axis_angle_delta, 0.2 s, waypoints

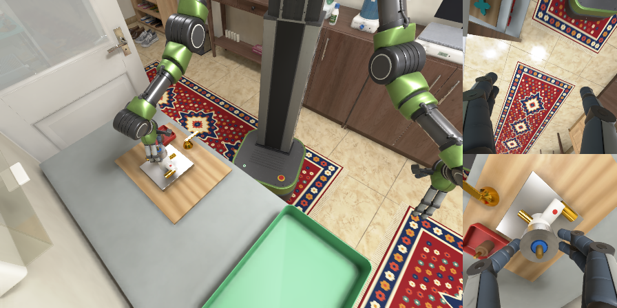R 612 -309 129, 1 1 -100, 90 43 1, 56, tips 0 -37 146, 12 36 146, -12 36 146. L 442 593 139, 0 0 -100, -100 0 0, 126, tips 0 75 145, 12 -74 147, -12 -74 147. Base. Camera 973 209 828, -53 -28 -80, -41 91 -5

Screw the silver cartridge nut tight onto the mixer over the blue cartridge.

right position: -0.1 -0.1 0.1; rotation: -0.02 0.01 1.00 36.0; gripper: 5.6; thumb: 0.0 0.0 0.0; index: 0.0 0.0 0.0; middle: 0.0 0.0 0.0
left position: 0.0 0.0 0.1; rotation: 0.63 -0.77 -0.02 0.1
base: 0.0 0.0 0.0
